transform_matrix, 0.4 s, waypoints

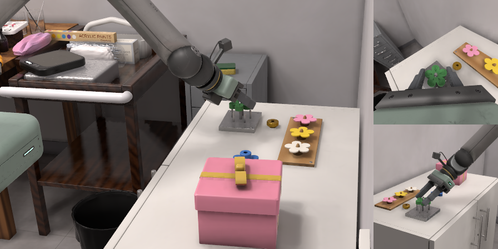R 513 505 61, 45 62 -64, 81 -59 0, 54. Camera 778 -790 578, -28 87 -40, 96 28 -5
matrix: 0.373 0.811 0.451 0.513 0.522 -0.585 0.620 0.505 0.767 0.004 -0.641 0.061; gripper: 0.054

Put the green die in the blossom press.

matrix: 0.373 0.811 0.451 0.513 0.523 -0.585 0.620 0.504 0.767 0.005 -0.642 0.050; gripper: 0.042
